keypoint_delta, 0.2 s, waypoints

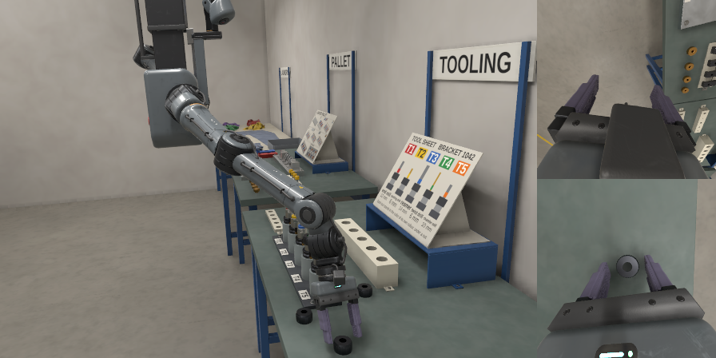R 136 588 853, 11 91 -41, -96 0 -27, 61. L -357 337 2223, 0 100 0, 97 0 -25, 94. Base. Camera 1446, -1 25 97, 100 5 0

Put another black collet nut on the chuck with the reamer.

R500514500500500500500500500 L500500500 B500500500
